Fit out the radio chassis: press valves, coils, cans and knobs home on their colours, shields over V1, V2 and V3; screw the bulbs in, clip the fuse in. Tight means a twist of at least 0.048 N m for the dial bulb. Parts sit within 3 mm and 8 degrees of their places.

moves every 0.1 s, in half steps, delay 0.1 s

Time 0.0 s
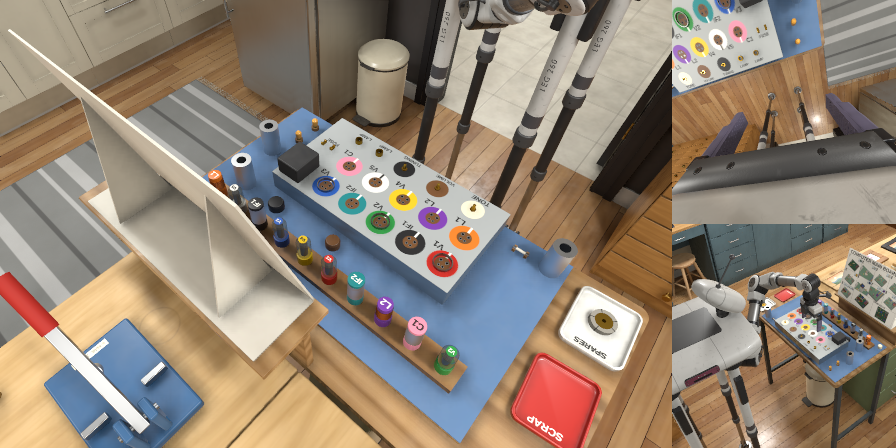C553 R511591449499600499430500571110e583570412

hold
B502503502
B508511507
B516521513
B522529517
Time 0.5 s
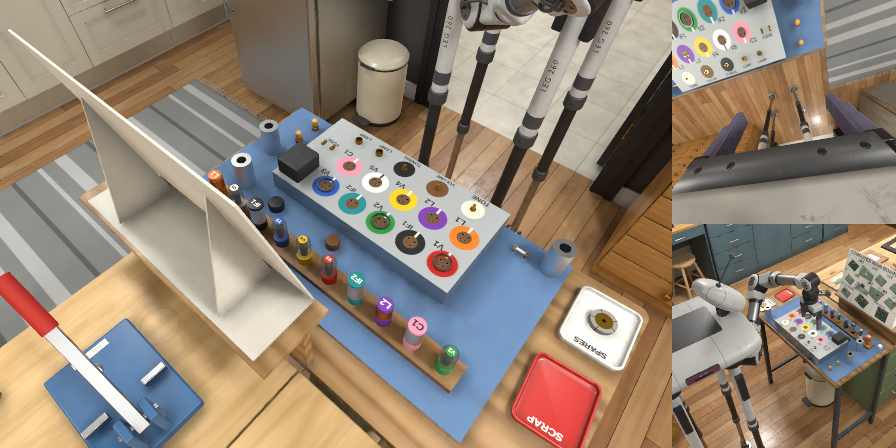C553 R512591445500600499429500570110e584570409

B524532518
B522529517
B516522514
B509512508
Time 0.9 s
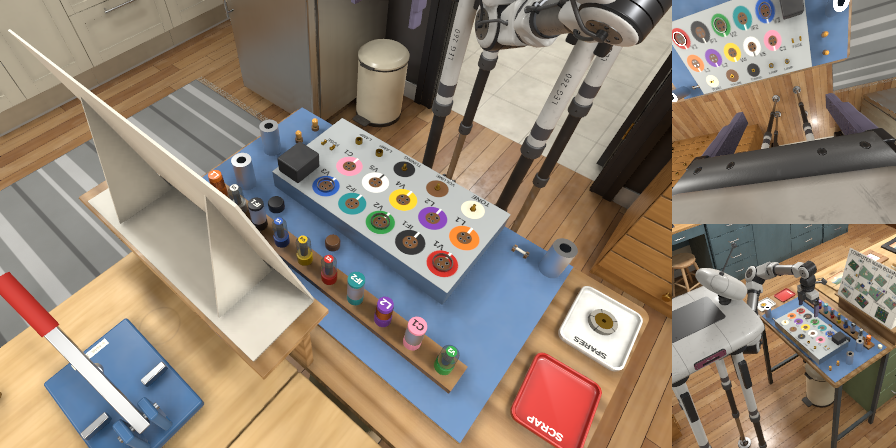C553 R519591423499600499425500567110e593570392

hold
hold
hold
hold
